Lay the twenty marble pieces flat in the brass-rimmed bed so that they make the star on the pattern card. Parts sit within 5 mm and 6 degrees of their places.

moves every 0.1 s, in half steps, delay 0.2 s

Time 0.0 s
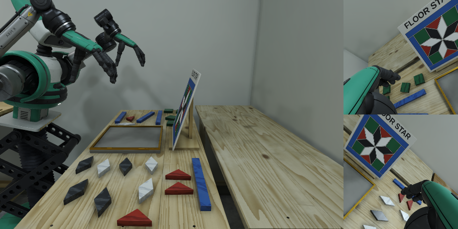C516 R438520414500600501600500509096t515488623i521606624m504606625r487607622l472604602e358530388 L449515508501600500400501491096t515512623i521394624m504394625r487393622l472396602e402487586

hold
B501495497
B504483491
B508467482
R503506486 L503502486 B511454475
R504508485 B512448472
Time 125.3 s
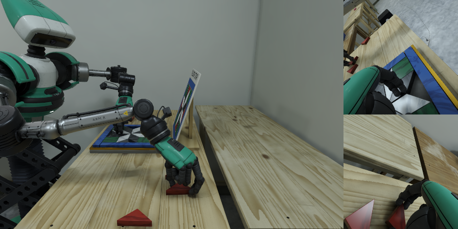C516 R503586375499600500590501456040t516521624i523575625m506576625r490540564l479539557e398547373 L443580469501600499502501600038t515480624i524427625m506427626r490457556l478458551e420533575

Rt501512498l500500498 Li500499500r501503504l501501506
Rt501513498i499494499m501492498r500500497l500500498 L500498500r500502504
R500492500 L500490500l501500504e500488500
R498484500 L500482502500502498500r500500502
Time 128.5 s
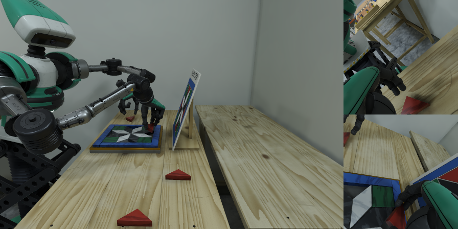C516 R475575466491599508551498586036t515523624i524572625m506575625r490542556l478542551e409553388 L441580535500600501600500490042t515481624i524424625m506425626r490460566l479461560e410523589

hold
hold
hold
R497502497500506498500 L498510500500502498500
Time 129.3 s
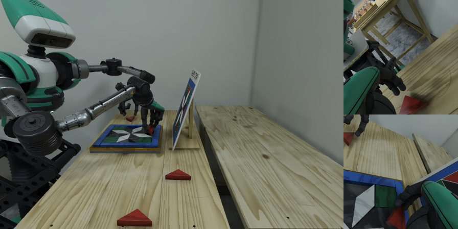C516 R474577467492599509550496587036t515523624i524572625m506575625r490542556l478542551e408554388 L441582535501600501599499489042t515481624i524424625m506425626r490460566l479461560e410523589

R500512498 L500514500e500498498
R502510492498500500500
R506504485497502497500
R502504492490502491500 L498500500
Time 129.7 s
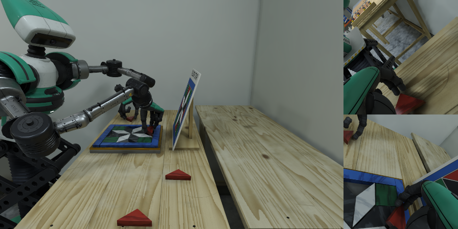C516 R474578466493599510551495586036t515523624i524572625m506575625r490542556l478542551e407555387 L441586535501600501599499489042t515481624i524424625m506425626r490460566l479461560e411525588

R496504501485500486500
R494504507487498488500 L500500500
R497502505494498492500
R497502503
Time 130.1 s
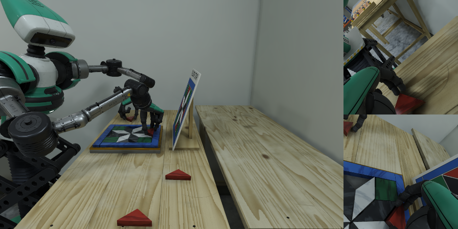C516 R475579465499600503551498586036t515523624i524572625m506575625r490542556l478542551e406554386 L441587535501600501599499489042t515481624i524424625m506425626r490460566l479461560e410524588

R497500503
hold
R500500502 Lt500497500i500503500m500503500
Rt500507499i499498500m500496499r500500502l500499501 Lt500492500i500509500m500509500
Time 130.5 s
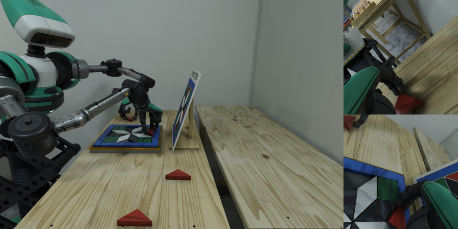C516 R474580465502600500550499586036t515523624i524572625m506575625r490542556l478542551e406554386 L441587535501600501599499489042t515481624i524424625m506425626r490460566l479461560e411524588

Rt500496500i499505501m500503500r500499503l501498505 Lt500498500i500501500m500501500
Rt500489500i499510500m501508500r500498508l501497506 Lt500493499i499503500m500503499r500500499l500500499
Rt500487500i499510500m501508500r500499505l500499506 Lt501488498i499505499m500506498r500500497l500500497
Rt500488500i500508500m501506500l500500504 Lt501486497i499507499m500508498
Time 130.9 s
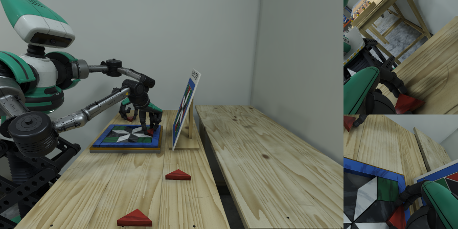C516 R474580465502600500550499586038t515522624i524574625m505576625r490542558l478540552e407554386 L441587535501600501599499489032t515477625i524430626m506430626r490460566l479461560e411524588

Rt500492500i500502500m500502500r500500502 Lt500492498i500505499m500505499r500500497l501500497
Rt500495500 Lt500490498i500505499m500506499r500500497
Rr500500502l500500501 L500498500m500506498r500500497l501499498
R498490500t500499500r500500502 L500492500i499506499m500507498r500500497l500500498
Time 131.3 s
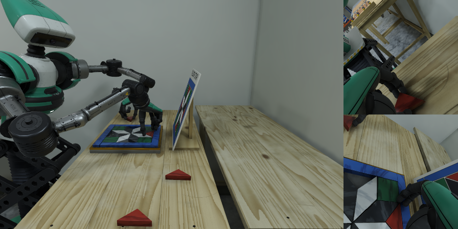C516 R474580465502600500550499586061t515508624i524584626m506584625r490541564l478539559e407554386 L441587535501600501599499489027t515473624i523431625m506431625r490460563l479460557e411524588

R499482498t500501500 L500484500t501489497r500500497l500500498
R501472494t500503500 L499478496500496500500i499505499l500500498
R503466488t500504500 L500476492498490500500t501488497r500499498l500499498
R510460470500498502500 L502472484498480501500
